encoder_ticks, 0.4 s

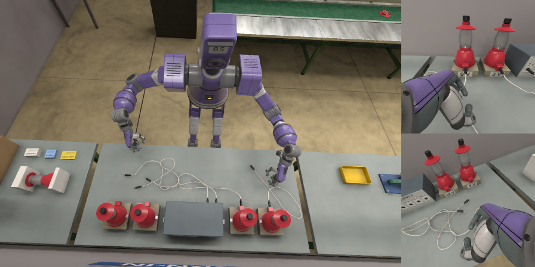R joints -11 52 39 119 77 -80 56, 342 -369 172, -2 70 -72, 74 -47 -48, 11, tips 17 28 106, 17 66 108, 6 43 74, -10 40 66. L joints 24 39 12 92 64 -68 15, 480 357 84, 2 -56 -83, -97 -22 13, 11, tips 17 -28 106, 17 -66 108, 6 -43 74, -10 -41 66. Torso joints 478. Base. Camera 833 -55 1254, -48 1 -88, -3 100 3
1926,2644,2497,3403,2928,1139,2683,11,17,28,106,17,66,108,6,43,74,-10,40,66,2316,2495,2185,3089,2774,1272,2224,11,17,-28,106,17,-66,108,6,-43,74,-10,-41,66,478,0,0,2048

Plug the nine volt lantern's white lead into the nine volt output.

1927,2644,2496,3403,2928,1139,2683,12,17,28,106,17,65,108,6,43,74,-10,40,65,2328,2518,2179,3007,2937,1214,1962,11,17,-28,106,17,-66,108,6,-43,74,-10,-41,66,478,0,0,2048
